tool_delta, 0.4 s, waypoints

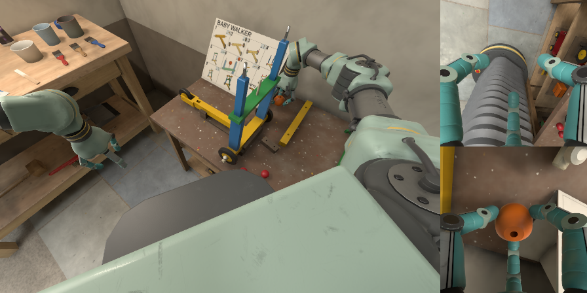R 294 583 617, 0 100 0, -72 0 69, 46, tips 0 -30 146, 27 15 146, -27 15 146. L -359 500 248, 0 100 0, -3 0 100, 70, tips 0 43 147, 37 -21 146, -36 -21 147. Base. Camera 648, 0 86 51, 100 0 0

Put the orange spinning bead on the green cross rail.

R580421387499500494485t500507498i491495497m510495497 L500500500500500500501t500500500i500500500m500500500 B500500500
